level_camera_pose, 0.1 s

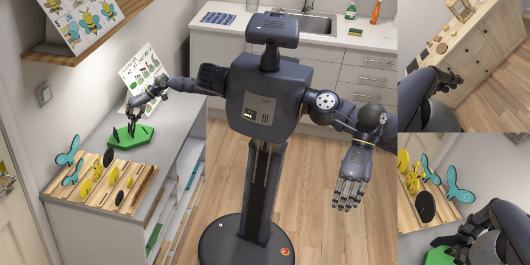R -291 1042 1496, -25 96 -11, -88 -27 -39, 2, tips 15 37 124, 22 54 126, 4 54 125, -13 51 122, -27 51 109. L 411 766 761, 0 100 0, 46 0 89, 96, tips 15 12 123, 21 -106 124, 4 -106 125, -13 -107 122, -28 -104 102. Base. Camera 1223, 1 60 80, 100 -2 0
R427761624475596489412473461002t500500500i500500500m500500500r500500500l500500500 L603691440500600500546500589096t500500500i500500500m500500500r500500500l500500500 B500500500

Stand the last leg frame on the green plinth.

R431761637474595486417470452000t499510496i499493498m500498499r501499500
